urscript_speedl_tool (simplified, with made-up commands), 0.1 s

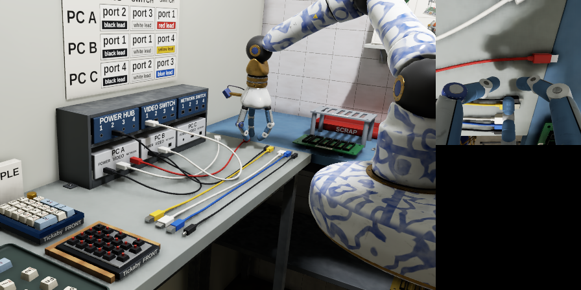R 124 343 1241, 2 100 7, 81 -5 59, 27, tips 0 -22 146, 18 11 146, -18 11 146. Base. Camera 383, 2 29 96, 100 -6 0

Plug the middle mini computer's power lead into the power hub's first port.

speedl(in_tool([-0.021, -0.002, -0.011, -0.37, 0.34, 0.41]), a=5)
rq_move(215)
set_thumb([0.000, 0.020, -0.003])
set_index([-0.029, -0.021, -0.010])
set_middle([0.033, -0.025, -0.010])
set_base([0.000, 0.000, 0.00])
